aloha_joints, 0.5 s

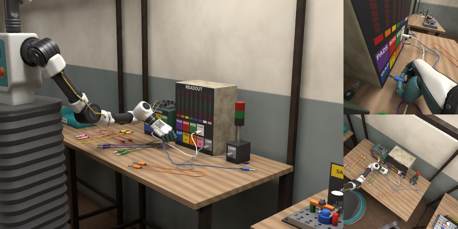R joints 25 11 57 -36 -68 121, 551 -452 880, 47 -12 -87, -25 -97 0, 1, tips 19 35 106, 19 57 108, 6 45 62, -10 43 56, -22 41 51. Torso joints 457. Base. Camera -1017 -1583 1435, 79 57 -21, 59 -81 0
[0.442, 0.186, 0.996, -0.620, -1.181, 2.107, 0.02, 0.019, 0.035, 0.106, 0.019, 0.057, 0.108, 0.006, 0.045, 0.062, -0.010, 0.043, 0.056, -0.022, 0.041, 0.051, 0.457, 0.000, 0.000, 0.000]

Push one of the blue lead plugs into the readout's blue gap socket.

[0.443, 0.185, 1.003, -0.618, -1.187, 2.102, 0.00, 0.021, 0.048, 0.100, 0.022, 0.042, 0.098, 0.007, 0.044, 0.063, -0.010, 0.043, 0.056, -0.021, 0.042, 0.051, 0.457, 0.000, 0.000, 0.000]
